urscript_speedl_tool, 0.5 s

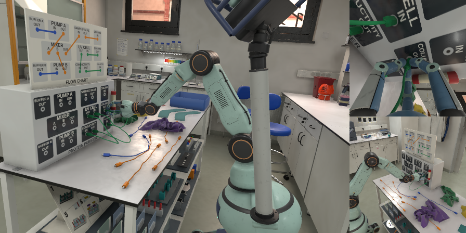R -324 308 1183, -93 24 29, 9 -62 78, 11, tips 0 -13 147, 11 6 147, -13 8 148. Base. Camera 455, 2 25 97, 100 -8 0

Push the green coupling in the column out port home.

speedl(in_tool([0.003, 0.001, 0.014, 0.00, 0.00, 0.00]), a=5)
rq_move(198)
set_thumb([0.000, 0.055, -0.040])
set_index([-0.057, -0.034, -0.059])
set_middle([0.065, -0.037, -0.063])
set_base([-0.001, 0.000, 0.000])
